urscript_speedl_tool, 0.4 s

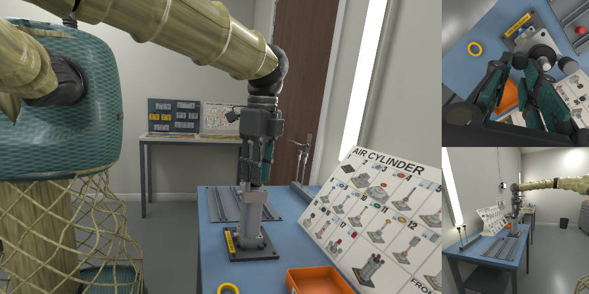R 88 159 438, 0 100 0, 74 0 68, 20. Base. Camera 376, 1 22 97, 100 -6 0

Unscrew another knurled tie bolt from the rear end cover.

speedl(in_tool([-0.001, 0.000, -0.002, 0.00, 0.01, -0.06]), a=5)
rq_move(175)
set_base([0.000, 0.000, 0.000])
